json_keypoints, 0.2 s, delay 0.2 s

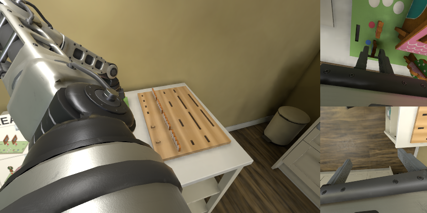R 401 46 347, 0 0 -100, 0 100 0, 110. L 120 627 75, 0 0 -100, 17 99 0, 24. Base. Head 64 39. Camera 78 77 519, 34 70 -63, 90 -44 0
{"right": {"points": [401.3, 46.0, 467.2, 401.3, -19.0, 347.1, 401.4, 111.0, 347.2]}, "left": {"points": [120.5, 627.5, 194.6, 124.1, 649.1, 74.5, 116.7, 605.3, 74.6]}, "base": [0.0, 0.0, 0.000], "head": [1.118, 0.679]}

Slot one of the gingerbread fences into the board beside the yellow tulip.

{"right": {"points": [401.2, 45.6, 467.5, 401.1, -19.3, 347.5, 401.2, 110.7, 347.5]}, "left": {"points": [138.9, 602.0, 239.6, 144.5, 623.4, 119.5, 133.4, 580.3, 119.6]}, "base": [-0.1, 0.0, 0.000]}
